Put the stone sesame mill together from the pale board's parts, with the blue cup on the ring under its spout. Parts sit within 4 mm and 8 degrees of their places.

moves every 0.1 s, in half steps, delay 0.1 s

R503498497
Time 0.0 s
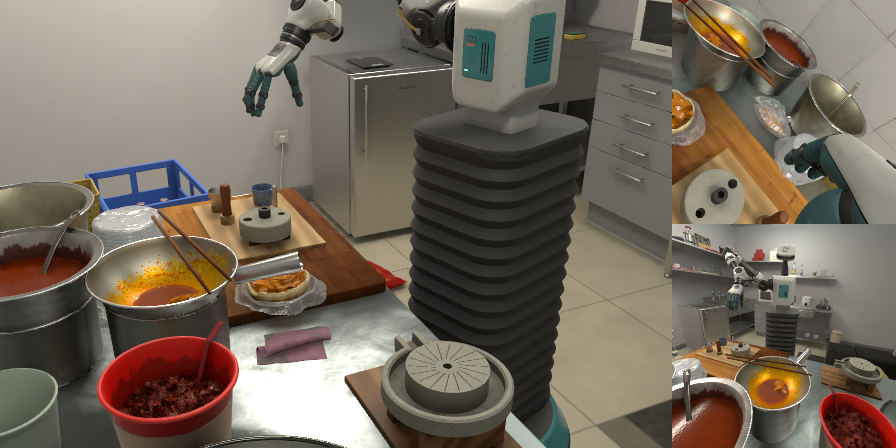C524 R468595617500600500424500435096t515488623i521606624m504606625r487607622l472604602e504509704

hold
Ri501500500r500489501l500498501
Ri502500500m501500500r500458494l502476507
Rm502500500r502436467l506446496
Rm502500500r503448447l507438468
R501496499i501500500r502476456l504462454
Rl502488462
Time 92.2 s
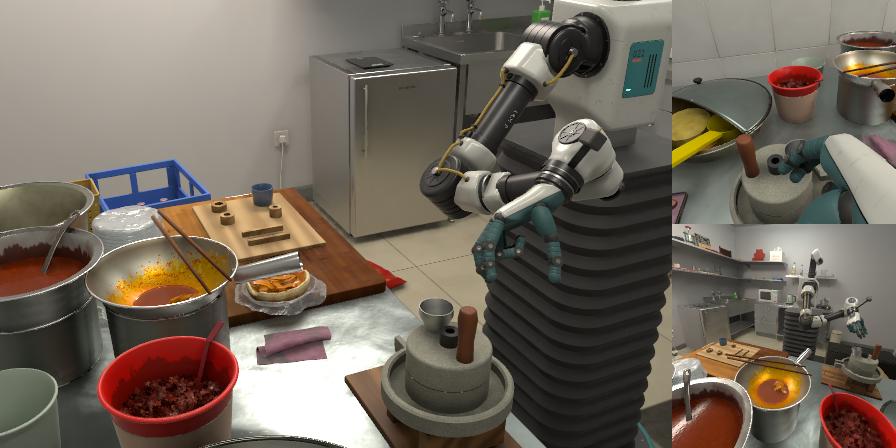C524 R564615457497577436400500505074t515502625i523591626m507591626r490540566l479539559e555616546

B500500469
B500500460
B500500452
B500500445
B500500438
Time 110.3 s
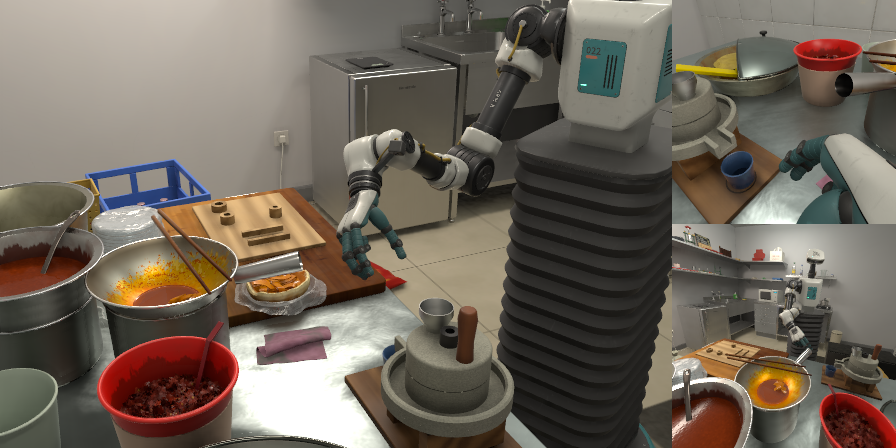C524 R520641516546577455430500428080t515499625i523594626m507594626r490540566l479539560e573630605

hold
hold
hold
hold
hold
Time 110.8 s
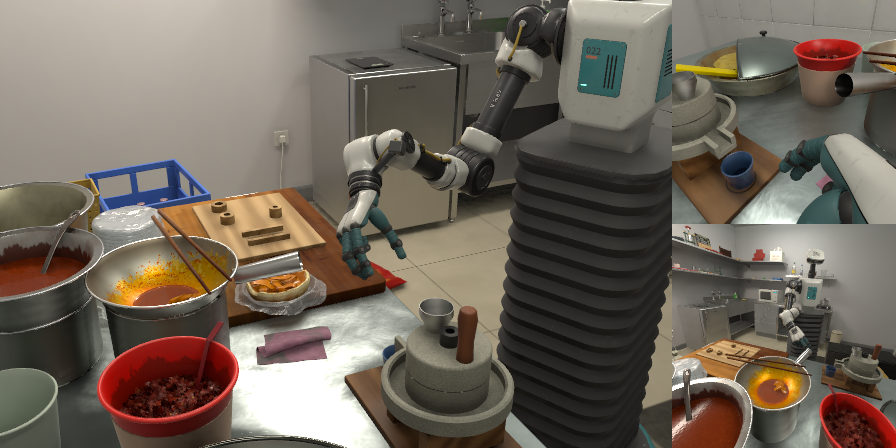C524 R520641516546577455430500428080t515499625i523594626m507594626r490540566l479539560e573630605

done
